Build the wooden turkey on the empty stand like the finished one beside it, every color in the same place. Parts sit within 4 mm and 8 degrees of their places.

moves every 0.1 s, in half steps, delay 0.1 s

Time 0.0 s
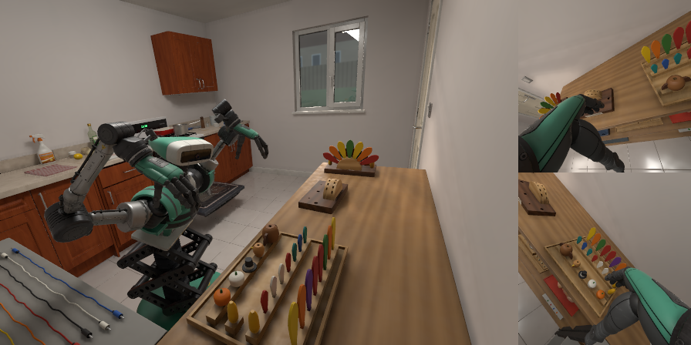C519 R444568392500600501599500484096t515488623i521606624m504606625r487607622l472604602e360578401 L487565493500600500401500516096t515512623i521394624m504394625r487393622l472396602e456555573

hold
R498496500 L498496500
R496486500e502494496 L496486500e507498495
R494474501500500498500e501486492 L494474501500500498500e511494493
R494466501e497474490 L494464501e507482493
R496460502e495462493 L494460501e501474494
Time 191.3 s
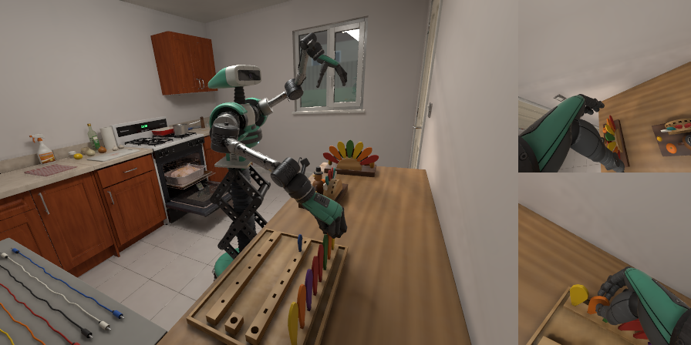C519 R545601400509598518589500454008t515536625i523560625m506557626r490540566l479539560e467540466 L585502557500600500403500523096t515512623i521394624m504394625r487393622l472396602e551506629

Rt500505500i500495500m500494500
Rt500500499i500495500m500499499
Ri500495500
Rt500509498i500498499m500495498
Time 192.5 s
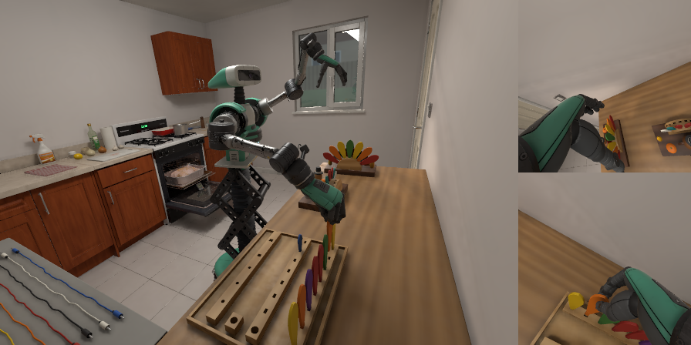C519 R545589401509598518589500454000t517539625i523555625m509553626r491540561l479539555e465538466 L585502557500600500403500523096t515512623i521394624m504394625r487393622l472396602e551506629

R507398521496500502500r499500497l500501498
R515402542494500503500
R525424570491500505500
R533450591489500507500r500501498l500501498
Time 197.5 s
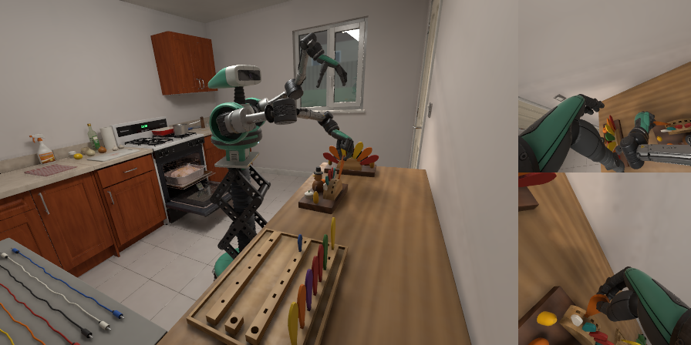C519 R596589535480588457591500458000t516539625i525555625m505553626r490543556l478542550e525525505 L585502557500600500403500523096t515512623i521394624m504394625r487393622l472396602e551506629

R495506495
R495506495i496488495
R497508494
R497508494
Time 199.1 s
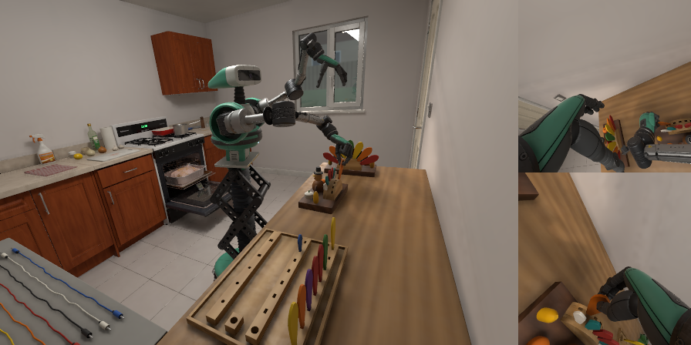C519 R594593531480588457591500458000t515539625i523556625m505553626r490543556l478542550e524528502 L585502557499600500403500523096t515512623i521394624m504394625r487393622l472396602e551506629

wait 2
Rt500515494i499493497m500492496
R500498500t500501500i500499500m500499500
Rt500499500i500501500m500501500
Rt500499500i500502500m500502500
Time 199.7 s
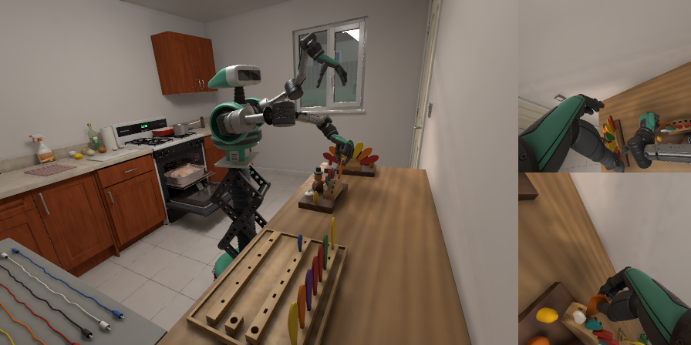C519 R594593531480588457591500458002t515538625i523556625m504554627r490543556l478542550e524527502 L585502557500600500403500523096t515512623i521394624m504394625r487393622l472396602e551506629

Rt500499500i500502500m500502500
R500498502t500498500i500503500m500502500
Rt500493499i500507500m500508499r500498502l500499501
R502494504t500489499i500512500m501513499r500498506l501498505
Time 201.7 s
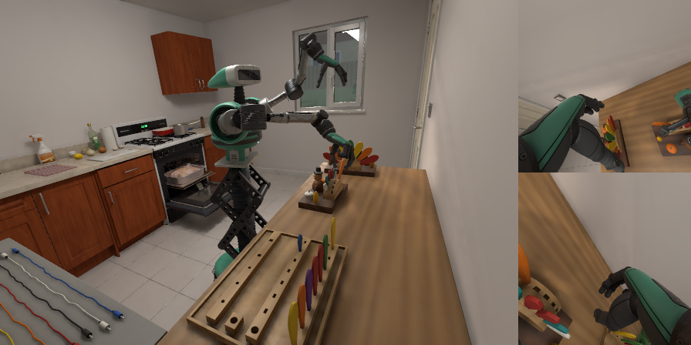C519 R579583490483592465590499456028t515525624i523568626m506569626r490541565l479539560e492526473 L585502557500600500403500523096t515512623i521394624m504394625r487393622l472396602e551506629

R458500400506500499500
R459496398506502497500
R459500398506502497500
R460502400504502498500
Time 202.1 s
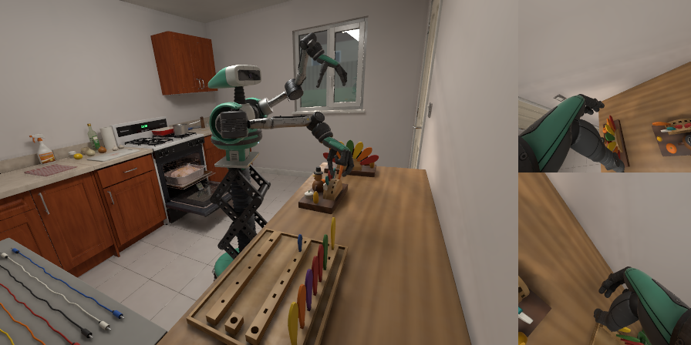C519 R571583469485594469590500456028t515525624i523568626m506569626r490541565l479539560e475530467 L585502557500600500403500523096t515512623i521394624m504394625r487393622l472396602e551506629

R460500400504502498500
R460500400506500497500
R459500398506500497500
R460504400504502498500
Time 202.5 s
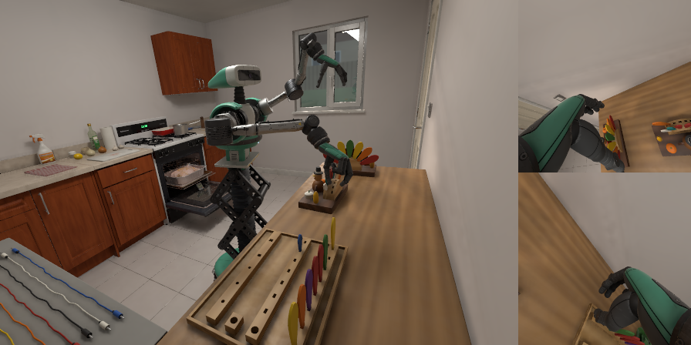C519 R563584448486595472589500455028t515525624i523568626m506569626r490541565l479539560e462534466 L585502557499600500403500523096t515512623i521394624m504394625r487393622l472396602e551506629

R460504400504502498500
R460504400506500497500
R460506400506500497500
R460506400504502498500
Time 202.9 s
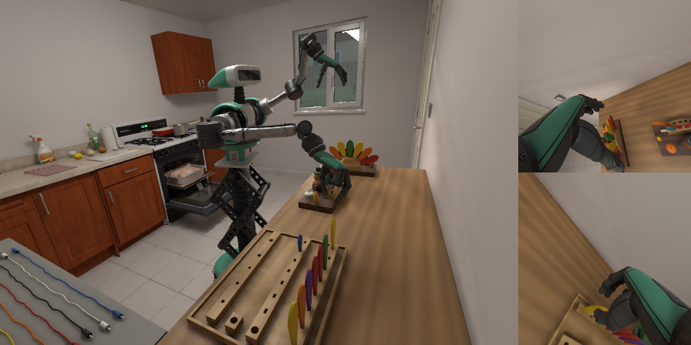C519 R554584426487596476589500454028t515525624i523568626m506569626r490541565l479539560e455536466 L585502557500600500403500523096t515512623i521394624m504394625r487393622l472396602e551506629

R460506400504502498500
R460508400504500498500
R462510404504500498500
R465512412503502496500
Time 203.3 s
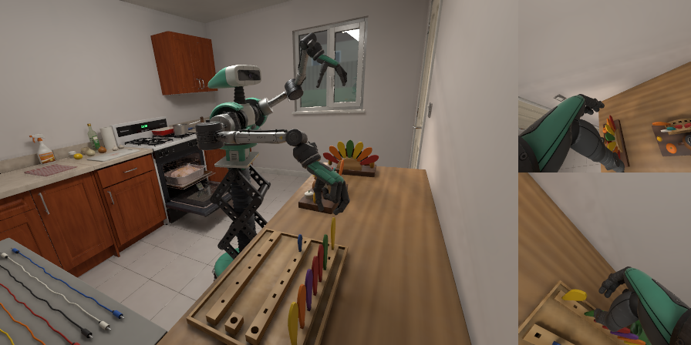C519 R546586405489597480589501454028t515525624i523568626m506569626r490541565l479539560e455537466 L585502557500600500403500523096t515512623i521394624m504394625r487393622l472396602e551506629

R474516435
R483520460
R494514483500500500500e510494499
hold
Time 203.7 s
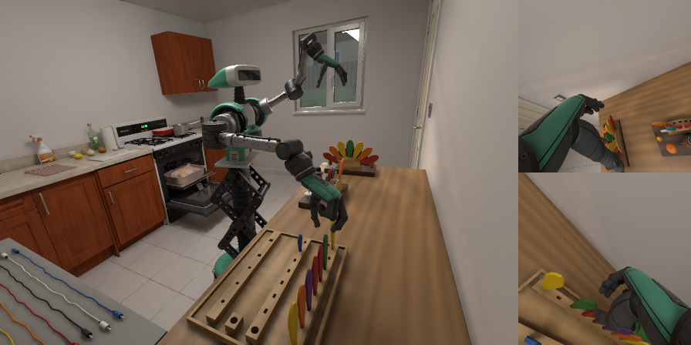C519 R540590391490598482588500453028t515525624i523568626m506569626r490541565l479539560e460536466 L585502557500600500403500523096t515512623i521394624m504394625r487393622l472396602e551506629

hold
hold
hold
hold
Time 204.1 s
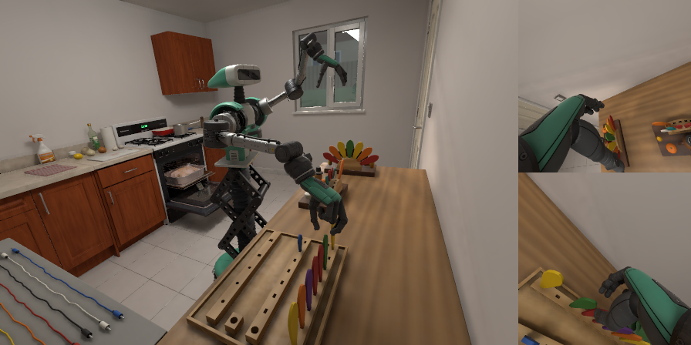C519 R540590390490598482588500453028t515525624i523568626m506569626r490541565l479539560e461536466 L585502557500600500403500523096t515512623i521394624m504394625r487393622l472396602e551506629

hold
R500498502
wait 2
R500500500
hold
R500508500t500505500i501495500m500494500
R502522502498498500500
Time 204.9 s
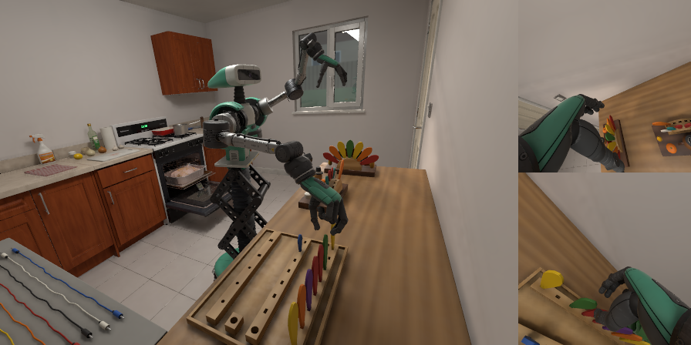C519 R540590390490598482588500453028t515525624i523568626m506569626r490541565l479539560e461536466 L585502557500600500403500523096t515512623i521394624m504394625r487393622l472396602e551506629

R502534502i500494500m500494500
R502540500t500504500i500494500m500494500
R500536498t500504500i500494500m500494500
R500528500i500494500m500494500
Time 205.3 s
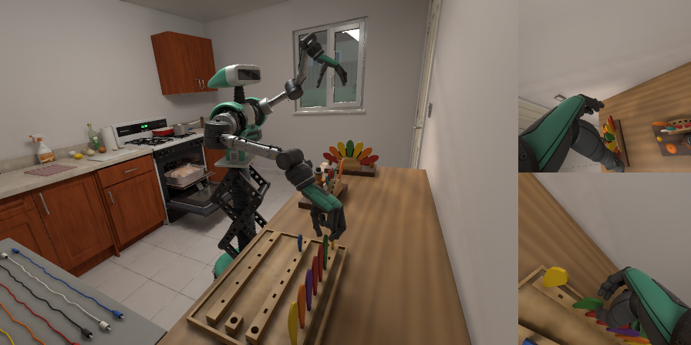C519 R540597390490598481589500454016t515530624i524562626m506561626r490541565l479539560e462537466 L585502557500600500403500523096t515512623i521394624m504394625r487393622l472396602e551506629

R498516502t500504500i500494499m500494499
R498506502t500504500i500494499m500494499
Rt500504500i500494500m500495500
Rt500504499i499499500m500499499
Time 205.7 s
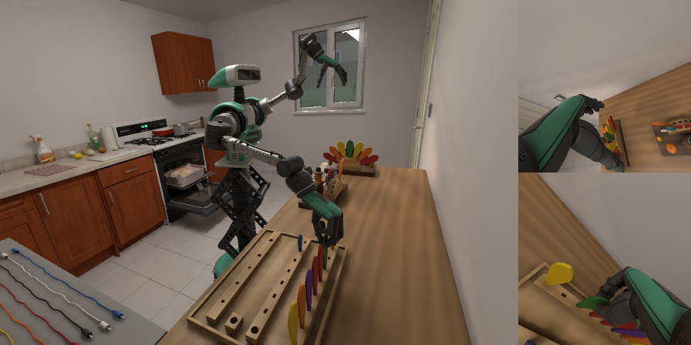C519 R540601390490598481589500454004t515535624i524554625m506554625r490541565l479539560e462537466 L585502557500600500403500523096t515512623i521394624m504394625r487393622l472396602e551506629

R500500500t501514495i498495497m499495497r500500498l500500498
Rt502523490i497492495m499491494r500500497l501500497
Rt503524490i497489495m499489494
Ri497487495m499488494r500500497l501501497
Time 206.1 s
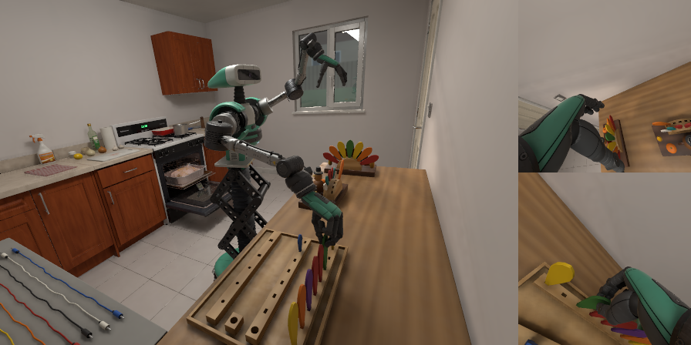C519 R540601390490598481589500454001t515537624i523554625m506553625r490541564l479539558e462537466 L585502557500600500403500523096t515512623i521394624m504394625r487393622l472396602e551506629

R500488500t502522491r500500497
R500472500l500500498
R500456504r500500497l500500498
R503446508
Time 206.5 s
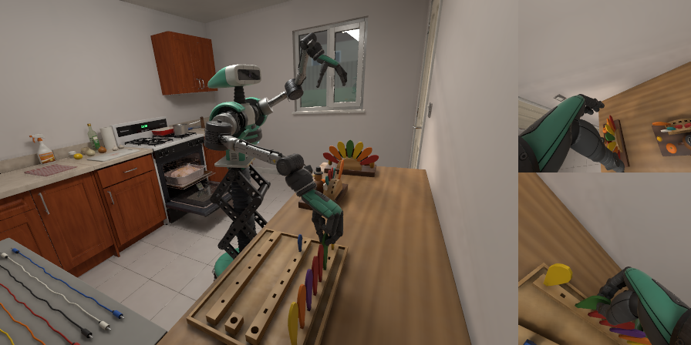C519 R540599390490598481589500454000t515537624i523553625m506552625r490541560l479540555e462537466 L585502557500600500403500523096t515512623i521394624m504394625r487393622l472396602e551506629

R506432519r500501497l500501498
R510420533
R513412545
R519412558t502523490r499501499l500501498
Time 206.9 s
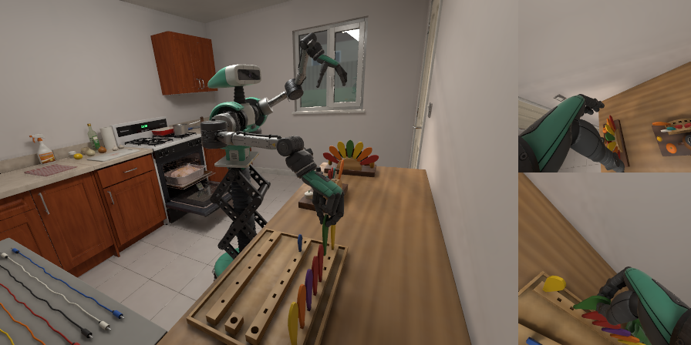C519 R542585394490598481589500454000t515537624i523553625m506552625r491541557l479541553e458535466 L585502557499600500403500523096t515512623i521394624m504394625r487393622l472396602e551506629

R525420570
R528432581
R531448589500502500500
R534462597
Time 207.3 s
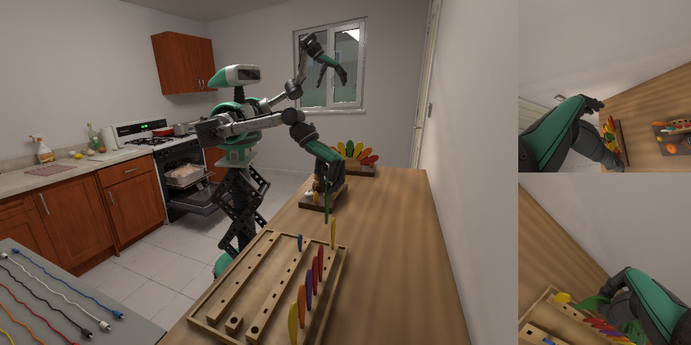C519 R546568408491598481589499454000t515537624i523553625m506552625r490542556l478541551e455534466 L585502557499600500403500523096t515512623i521394624m504394625r487393622l472396602e551506629

R535478603500502500500
R535490605
R535498605
R537500604500500498500
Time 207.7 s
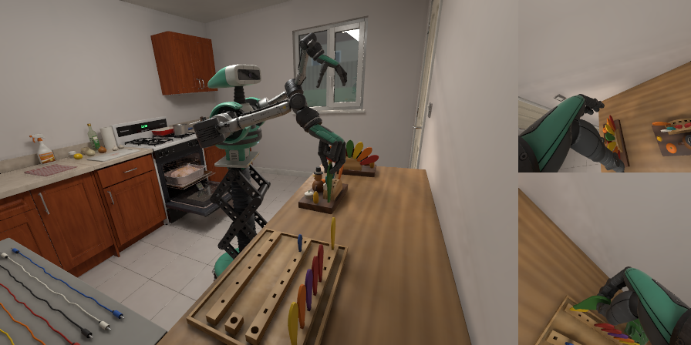C519 R554563429491598480588498452000t515537624i523553625m506552625r490542556l478541551e454534466 L585502557500600500403500523096t515512623i521394624m504394625r487393622l472396602e551506629

R537500604500502498500e524486499 Le498500500
R537500604
R535496605
R535500607
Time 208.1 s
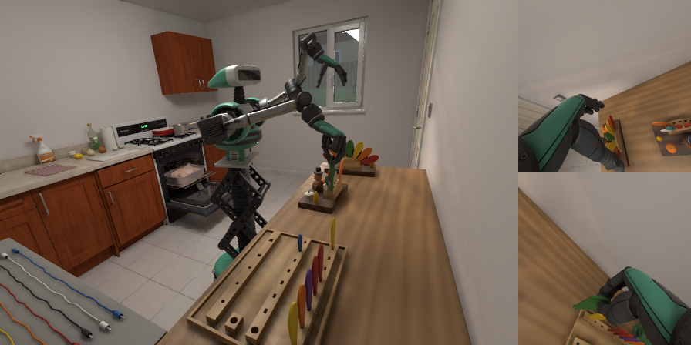C519 R561563451492598480587497451000t515537624i523553625m506552625r490542556l478541551e459532466 L585502557499600500403499523096t515512623i521394624m504394625r487393622l472396602e551506629

R537500604500502500500
R537500604500502498500e558470509
R537500604
R535502605
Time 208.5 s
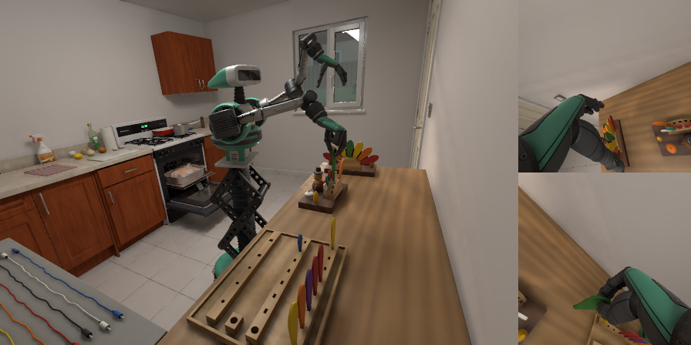C519 R569563473492598480587497451000t515537624i523553625m506552625r490542556l478541551e470527467 L585502557500600500403500523096t515512623i521394624m504394625r487393622l472396602e551506629

R535510605502502500500
R535516603500502498500e574476527
R534528595e570480530
R530542585e566490530
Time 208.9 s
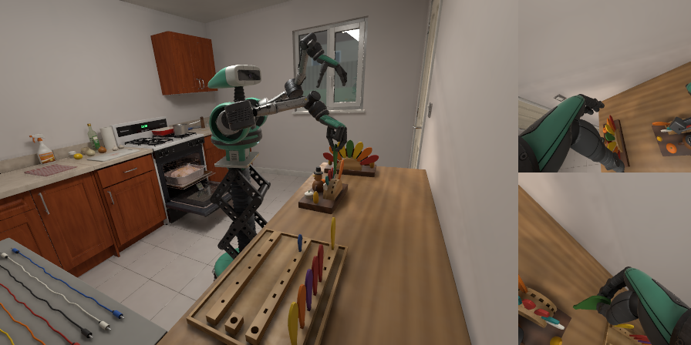C519 R576565495493598480586496450000t515537624i523553625m506552625r490542556l478541551e485522471 L585502557500600500403500523096t515512623i521394624m504394625r487393622l472396602e551506629

R522548566
R513544541
R506532517
Rt501522491r500501499
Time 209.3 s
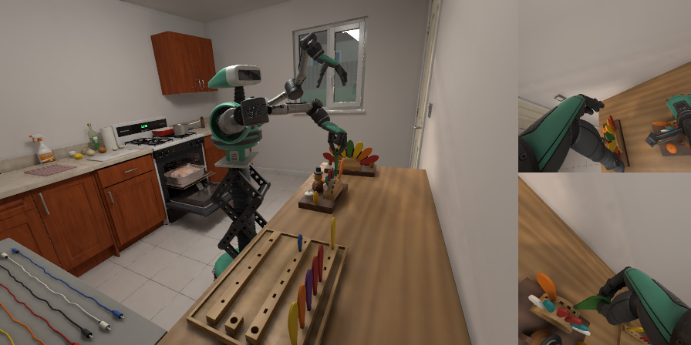C519 R581574510493598480586496450000t515537624i523553625m506552625r490542556l478541551e496521477 L586502557499600500403500523096t515512623i521394624m504394625r487393622l472396602e551506629

R500502500
hold
R498498500500502500500
hold
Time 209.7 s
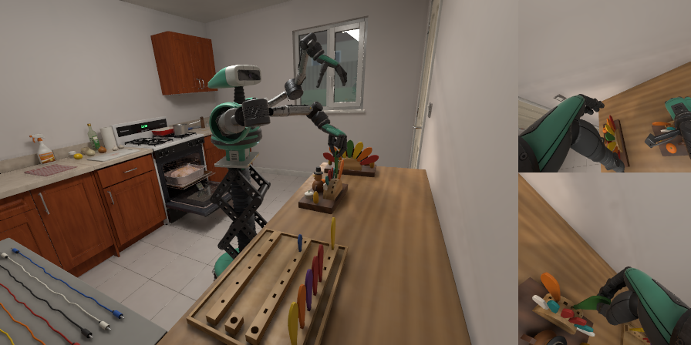C519 R581576510493598480586496450000t515537624i523553625m506552625r490543556l478542551e497522477 L585502557500600500403500523096t515512623i521394624m504394625r487393622l472396602e551506629

hold
R500502500500496500500
R502506498502492502500
R502510496502492502500
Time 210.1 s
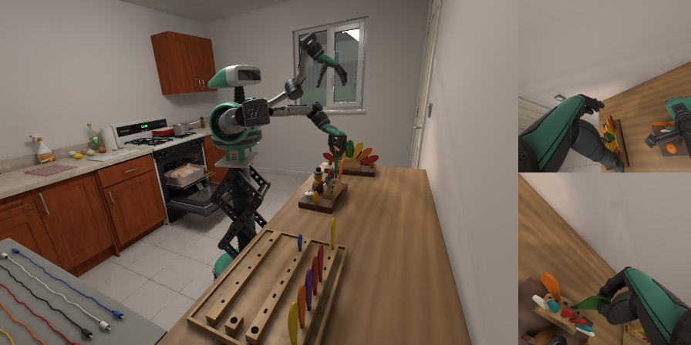C519 R581577510493598480587496451000t515537624i523553625m506552625r490543556l478542551e497522477 L585502557500600500403500523096t515512623i521394624m504394625r487393622l472396602e551506629

R502510496
R500510500
R500510502
R500510502
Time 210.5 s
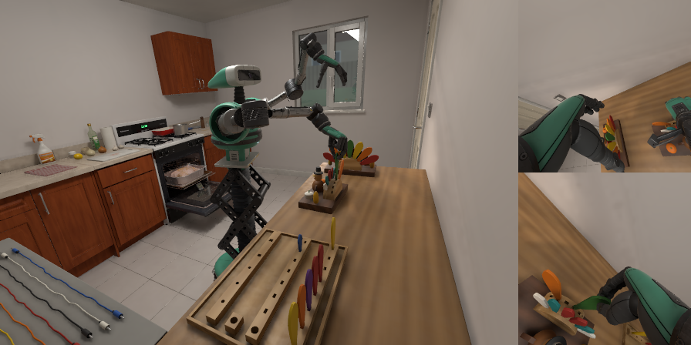C519 R582579510493598481588497453000t515537624i523553625m506552625r490543556l478542551e496523476 L585502557500600500403500523096t515512623i521394624m504394625r487393622l472396602e551506629

R500510500
R500508500
R498508500
R498510500
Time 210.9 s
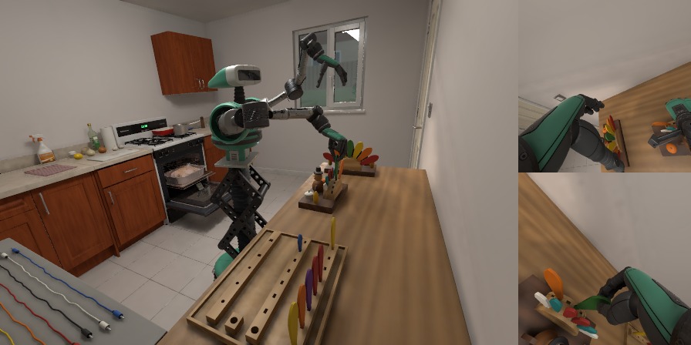C519 R582581510493598481588497453000t515537624i523553625m506552625r490543556l478542551e496524476 L585502557500600500403500523096t515512623i521394624m504394625r487393622l472396602e551506629

R500510500
R500510500
R500510500
R500510500
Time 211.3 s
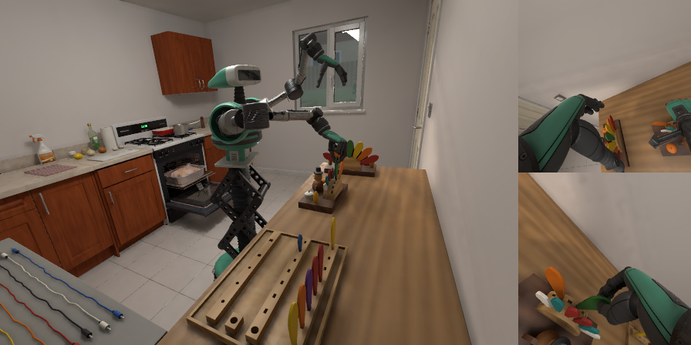C519 R582583510493598481588497453000t515537624i523553625m506552625r490543556l478542551e497525476 L585502557500600500403500523096t515512623i521394624m504394625r487393622l472396602e551506629

R500510500
R500508500
hold
hold
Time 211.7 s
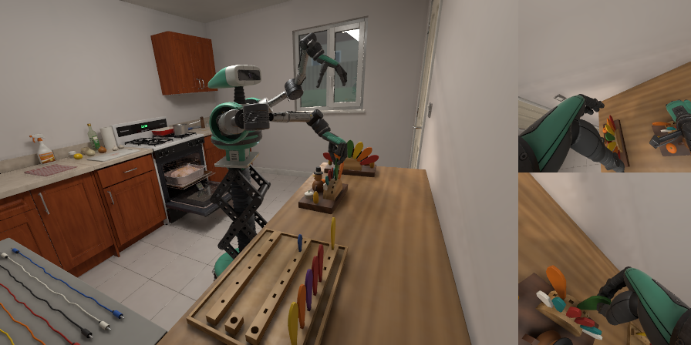C519 R582585510494598481588496453000t515537624i523553625m506552625r490543556l478542551e497525476 L585502557500600500403500523096t515512623i521394624m504394625r487393622l472396602e551506629

Rt501511496i499494497m499494497
R498500500t501500500i500499500m500499500
Rt500499500i500501500m500501500
R500500500t500499500i500502500m500502500
Rt500499500i500502500m500503500
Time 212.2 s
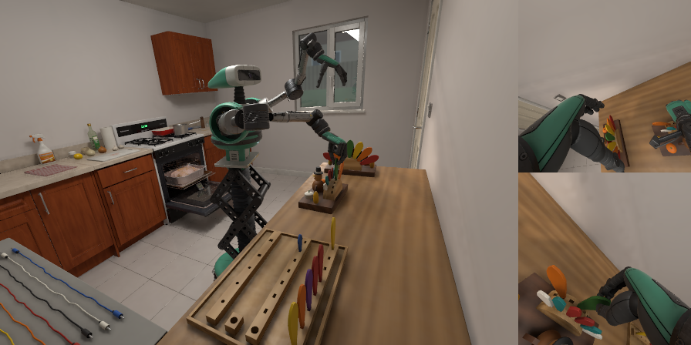C519 R582585510493598481588497453004t515535624i523554626m506553625r490543556l478542551e497525476 L585502557500600500403500523096t515512623i521394624m504394625r487393622l472396602e551506629

R500498500t500498500i500503500m500503500
R500496500t500492500i500509500m500510500r500499504l500499503
R500492500t500490500i500512500m500513500
R500478500t500493500r500498507l501498506
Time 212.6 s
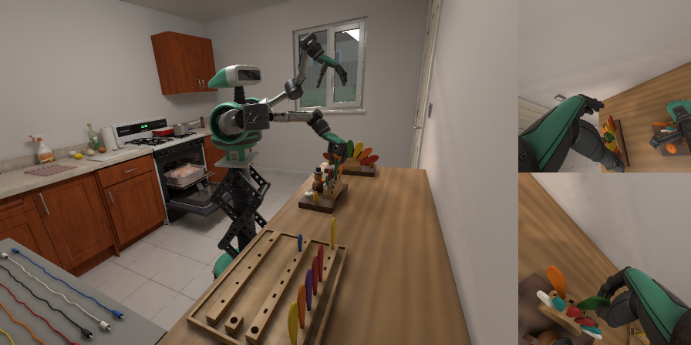C519 R582585510493598481588497453015t515530624i523560625m506561625r490542558l478541552e497525476 L585502557499600500403500523096t515512623i521394624m504394625r487393622l472396602e551506629

R500464500l500499504e496480502
R500452500r500500503l500500503
R498450498r500500502l500500502
R491456477502500500500r500500502l501499502
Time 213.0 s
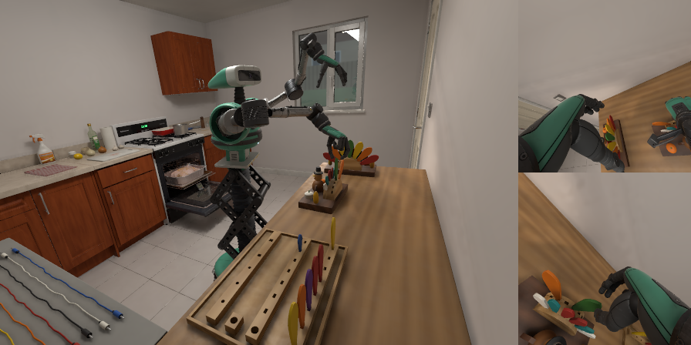C519 R582577510493598481588497453028t515525624i523568625m506569625r490541563l478540557e496522476 L585502557499600500403500523096t515512623i521394624m504394625r487393622l472396602e551506629

R482466452506500497500l501499502
R473480423508500497500r500500502
R466492403510500497500
R463502394511500495500e405528467
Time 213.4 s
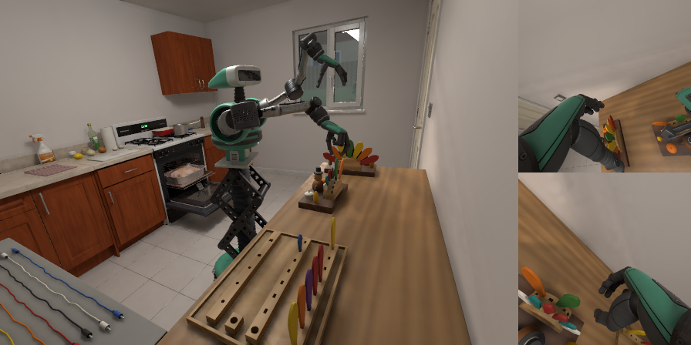C519 R578571498495599484588497453028t515525624i523568625m506569625r490541566l479539559e487523472 L585502557499600500403500523096t515512623i521394624m504394625r487393622l472396602e551506629

R463508394511500495500
R463512394509500495500
R463520396510500497500
R463522398510500497500
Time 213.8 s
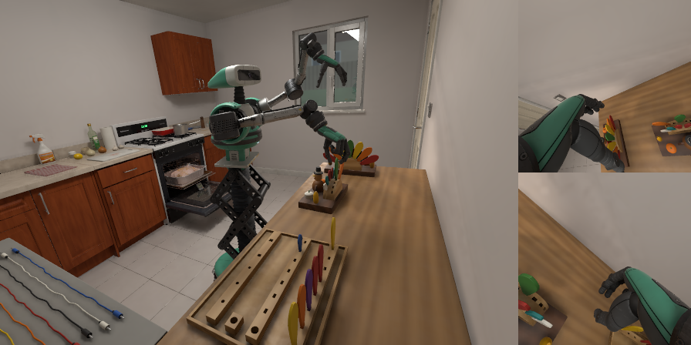C519 R570573475498600492588498453028t515525624i523568625m506569625r490541566l479539559e468530466 L585502557500600500403500523096t515512623i521394624m504394625r487393622l472396602e551506629

R466526403509498495500
R472524419507498495500
R479518440506500497500
R488510469
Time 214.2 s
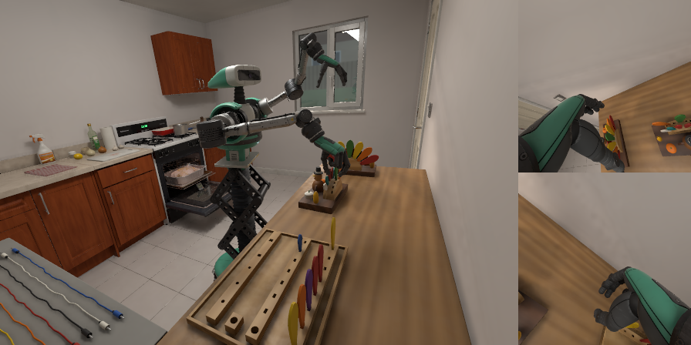C519 R564578457501600499588498453028t515525624i523568625m506569625r490541566l479539559e456535466 L585502557500600500403500523096t515512623i521394624m504394625r487393622l472396602e551506629

R497502490
hold
hold
hold
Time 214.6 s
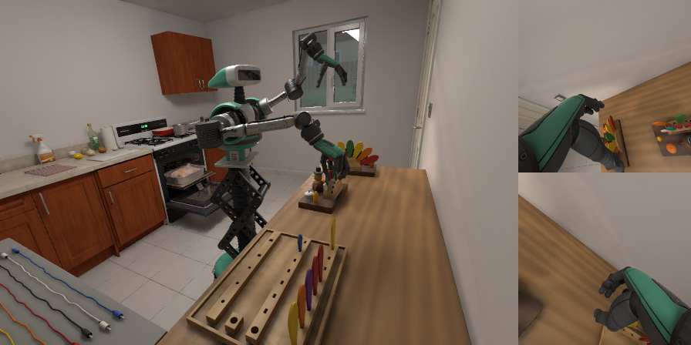C519 R563579454501600500588499453028t515525624i523568625m506569625r490541566l479539559e455536466 L585502557499600500403500523096t515512623i521394624m504394625r487393622l472396602e551506629

B499497500
B498491500
B496484500
B494477500
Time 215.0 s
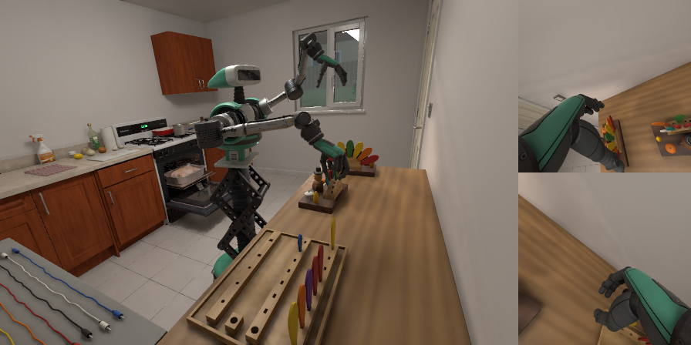C519 R562578453501600499588498453028t515525624i523568625m506569625r490541566l479539559e454536465 L585502556499600499403500523096t515512623i521394624m504394625r487393622l472396602e550506628

B493471500
B492466500
B490462500
B489459501
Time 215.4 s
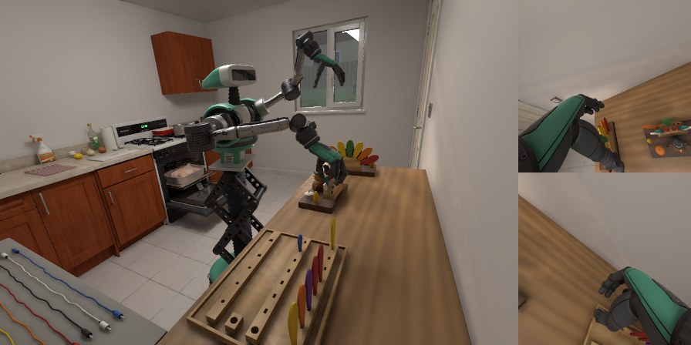C519 R556579441501600499588498453028t515525624i523568625m506569625r490541566l479539559e449536454 L578502543499600500403500523096t515512623i521394624m504394625r487393622l472396602e545506617

B489456501
B489454500
B488453500
B488453500
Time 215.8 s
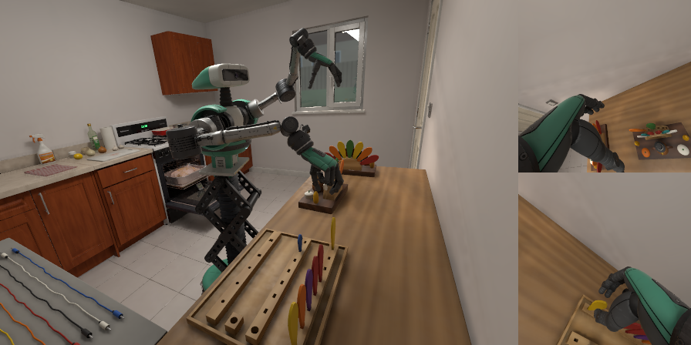C519 R547579424501600499588498453028t515525624i523568625m506569625r490541566l479539559e440536437 L569502527500600500403500523096t515512623i521394624m504394625r487393622l472396602e536506601

B489455500
B489457500
B490461500
B491464501
